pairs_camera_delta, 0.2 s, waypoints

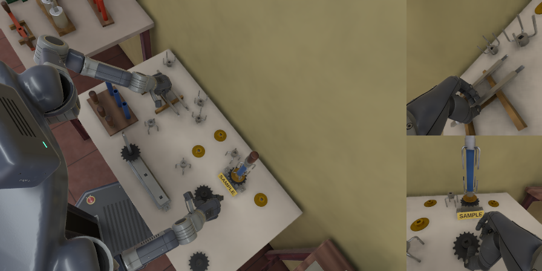R 11 243 1160, -19 -18 97, 98 -12 16, 24, tips 17 20 107, 16 74 108, 6 43 74, -10 41 66, -21 39 60. L -190 -198 1336, -20 24 95, -80 52 -30, 5, tips 15 -36 124, 23 -56 125, 6 -56 125, -10 -40 60, -21 -40 54. Base. Camera 1946, 10 -38 -92

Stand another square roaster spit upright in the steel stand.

R: grip=+1 thumb thumb_x=-1 thumb_y=-1 thumb_z=+1 index index_x=+0 index_y=+0 index_z=+0 middle middle_x=+0 middle_y=+0 middle_z=+0 ring ring_x=+0 ring_y=+0 ring_z=-1 little little_x=+0 little_y=+0 little_z=+0 | L: position x=+1 y=-4 z=-9 grip=-5 thumb thumb_x=+2 thumb_y=-16 thumb_z=-6 index index_x=-1 index_y=+7 index_z=-3 middle middle_x=-1 middle_y=+7 middle_z=-4 ring ring_x=+0 ring_y=-1 ring_z=-1 little little_x=+0 little_y=+0 little_z=-1 | base forward=+0 left=+0 turn_left=+0.0
